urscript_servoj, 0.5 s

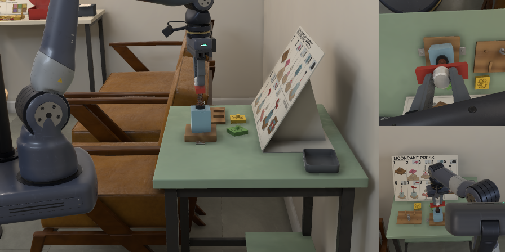R joints -14 24 80 0 76 -165, 487 103 168, 0 0 -100, 3 100 0, 27. Torso joints 420. Camera 94 -1392 566, 22 92 -33, 97 -24 -2
servoj([-0.2368, 0.4128, 1.3984, 0.0000, 1.3280, -2.8790])
rq_move(193)
set_torso([0.420])

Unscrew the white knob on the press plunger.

servoj([-0.2362, 0.4141, 1.3955, 0.0010, 1.3329, -2.6176])
rq_move(170)
